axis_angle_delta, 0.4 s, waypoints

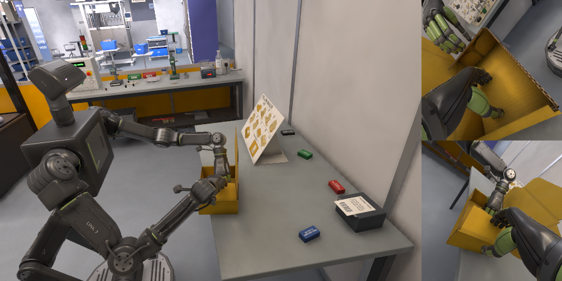R 518 -96 880, 16 28 -95, 32 90 31, 61, tips 15 9 125, 21 86 125, 4 85 125, -12 85 122, -27 87 109. L 567 57 797, 10 -2 -99, 20 98 0, 79, tips 15 -1 125, 20 -95 124, 4 -94 125, -12 -95 122, -27 -92 108. Base. Camera 453 -844 1530, 8 88 -47, 99 -13 -8

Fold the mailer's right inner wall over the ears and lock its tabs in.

right position: 1.0 0.5 -3.0; rotation: -0.25 -0.85 0.47 10.4; gripper: 6.2; thumb: 0.0 0.0 0.0; index: 0.0 0.0 0.1; middle: 0.0 0.0 0.0; ring: 0.0 0.0 0.0; little: 0.0 0.1 0.0
left position: -0.2 0.4 -1.7; rotation: 0.99 0.12 0.02 1.8; thumb: 0.0 0.0 0.0; index: 0.1 0.2 0.1; middle: 0.0 0.0 0.0; ring: 0.0 0.0 0.0; little: -0.1 -0.3 -0.1
base: 0.0 0.0 0.0
